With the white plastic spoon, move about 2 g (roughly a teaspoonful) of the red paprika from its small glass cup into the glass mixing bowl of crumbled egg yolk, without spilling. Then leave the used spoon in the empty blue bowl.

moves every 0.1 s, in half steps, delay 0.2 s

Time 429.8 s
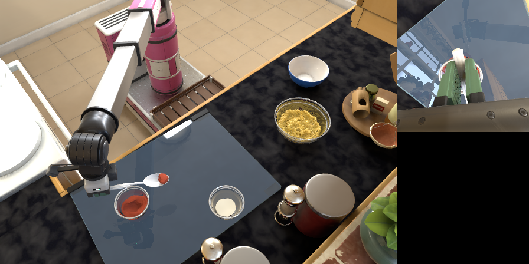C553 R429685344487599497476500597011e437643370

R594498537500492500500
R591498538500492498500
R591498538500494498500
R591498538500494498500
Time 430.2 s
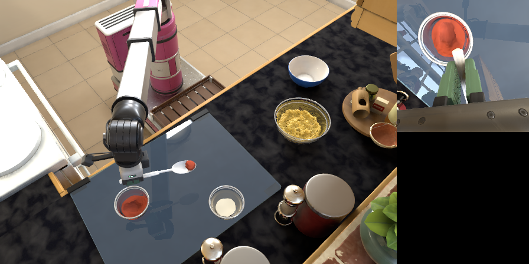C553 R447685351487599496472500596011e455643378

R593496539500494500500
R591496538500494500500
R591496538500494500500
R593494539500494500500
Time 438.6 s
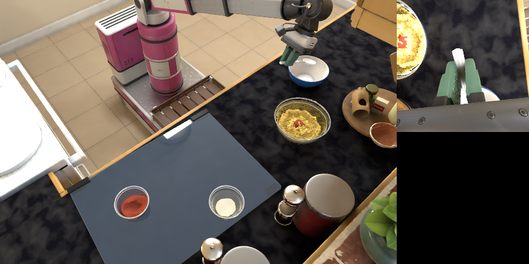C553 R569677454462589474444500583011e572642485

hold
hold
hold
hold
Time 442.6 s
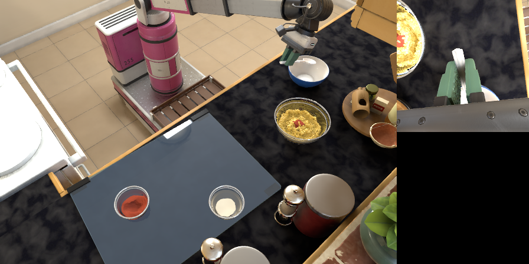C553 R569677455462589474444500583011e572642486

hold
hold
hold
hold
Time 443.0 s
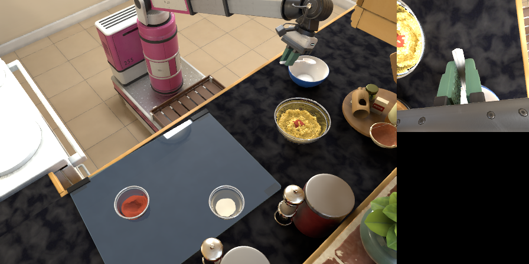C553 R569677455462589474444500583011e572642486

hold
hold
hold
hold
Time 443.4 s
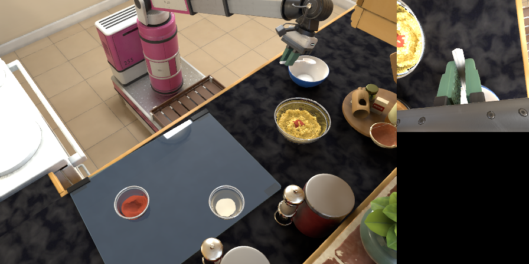C553 R569677455462589474444500583011e572642486

hold
hold
hold
hold
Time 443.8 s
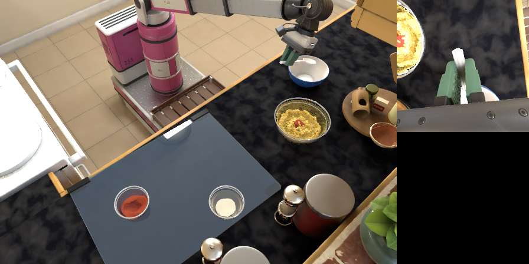C553 R569677455462589474444500583011e572642486

hold
hold
hold
hold
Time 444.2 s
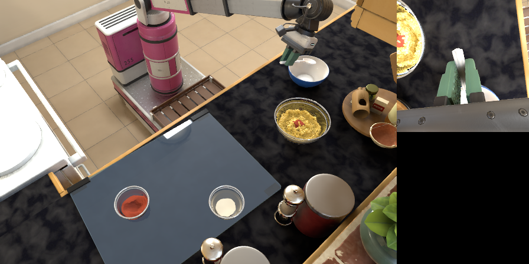C553 R569677455462589474444500583011e572642486

hold
hold
hold
hold
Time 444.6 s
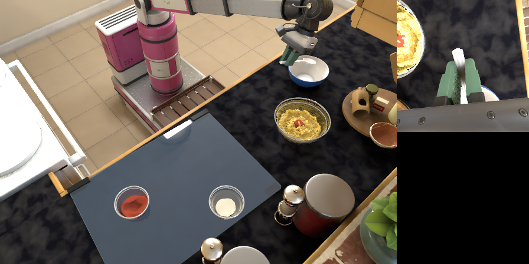C553 R569677455462589474444500583011e572642486

hold
hold
hold
hold
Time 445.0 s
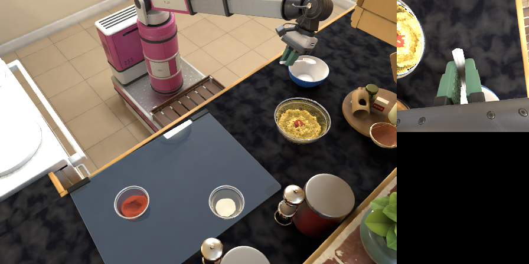C553 R569677455462589474444500583011e572642486

hold
hold
hold
hold
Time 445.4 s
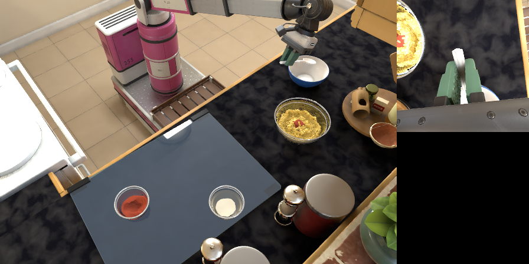C553 R569677455462589474444500583011e572642486

hold
R502508500
R502520498
R504534499
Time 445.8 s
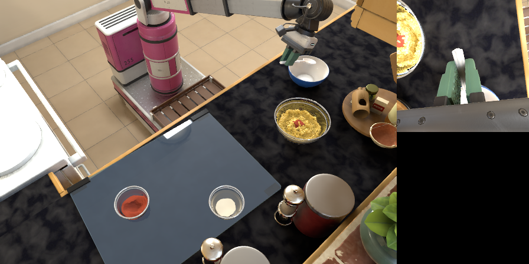C553 R569677455462589474444500583011e572642486

R504544501
R506548501
R506544501
R504532501
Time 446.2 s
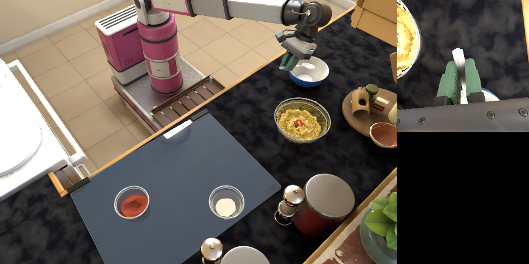C553 R570685455462589474444500583011e573649486

R502522500
R502512500
R502506500
hold
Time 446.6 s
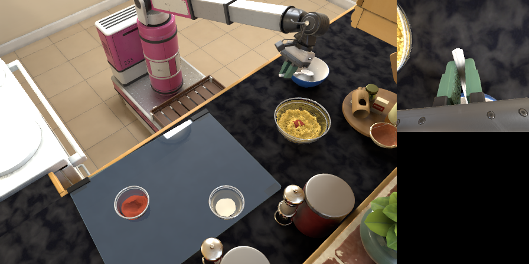C553 R571692455462589474444500583011e574656486

hold
hold
hold
hold
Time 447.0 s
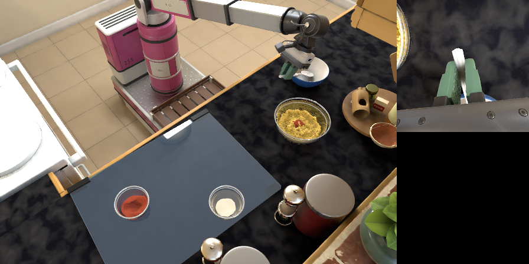C553 R571693455462589474444500583011e574657486

hold
R500498500500500500529
hold
hold
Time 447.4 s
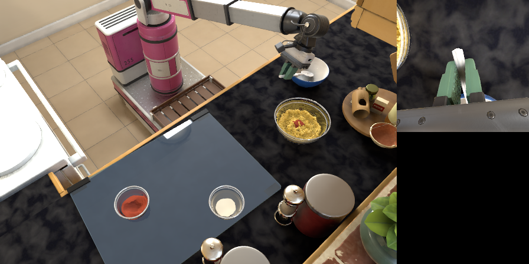C553 R571693455462589474444500583011e574657486

hold
R500496500500500500506
R500486500
R498472502500500498516
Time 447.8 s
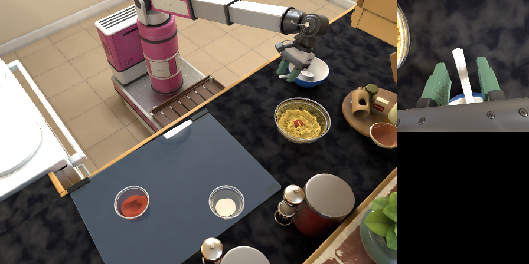C553 R571693455462589474444500583040e574657486

R493452507498500498500
R483438518496500497515
R470434536493500495500
R460438551489500492513
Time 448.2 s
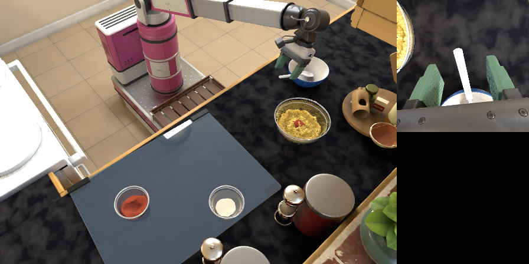C553 R570687456463589474444501583062e573651487

R455442558487500490500
R457450554489500490504
R467464542493500495500
R480478523494500497500
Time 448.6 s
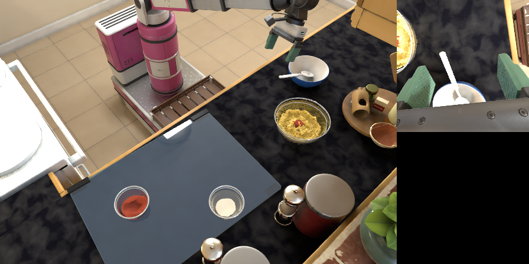C553 R563674466468589467444510582090e563640500

R491488509
R498496502
hold
hold
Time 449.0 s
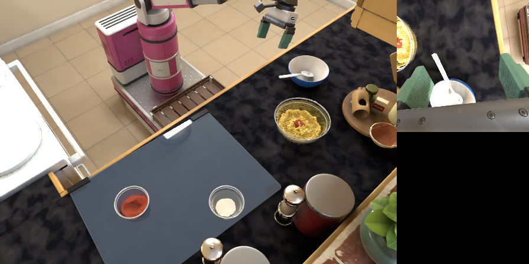C553 R558668472471588463444516582094e557635508

hold
hold
hold
hold
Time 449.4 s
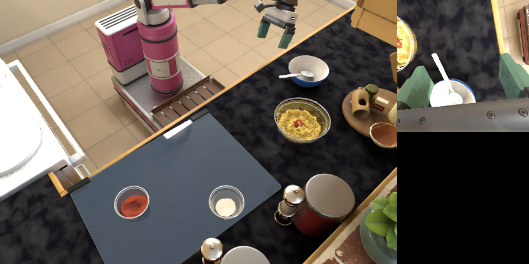C553 R558668472471588463444516582094e557635508

hold
hold
hold
hold
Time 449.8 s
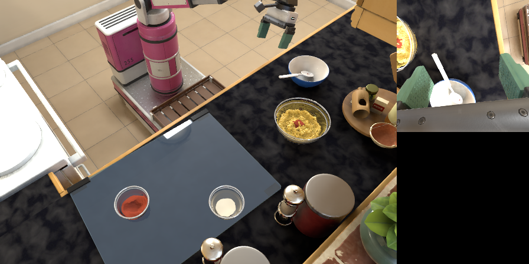C553 R558669472471588463444516582094e557635508

hold
hold
hold
hold
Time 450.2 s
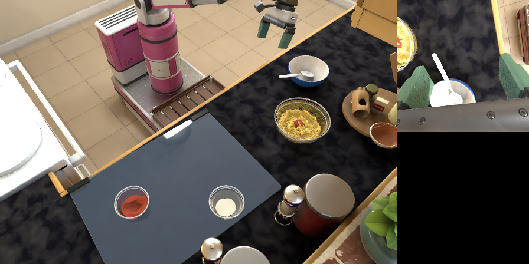C553 R558669472471588463444516582094e557635508

hold
hold
hold
hold
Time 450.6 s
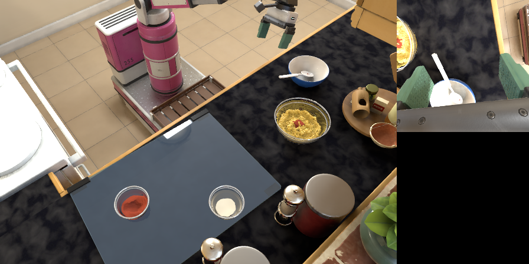C553 R558669472471588463444516582094e557635508

hold
hold
hold
hold
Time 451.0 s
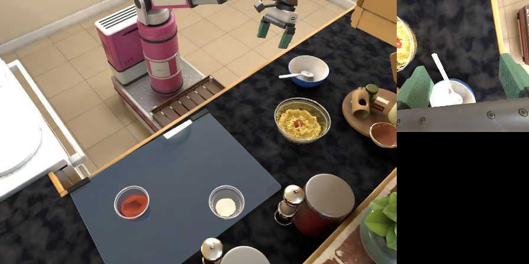C553 R558669472471588463444516582094e557635508

hold
hold
hold
hold
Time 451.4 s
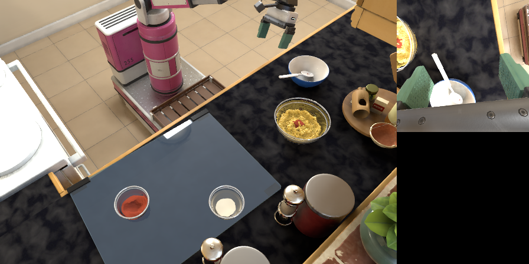C553 R558669472471588463444516582094e557635508

done
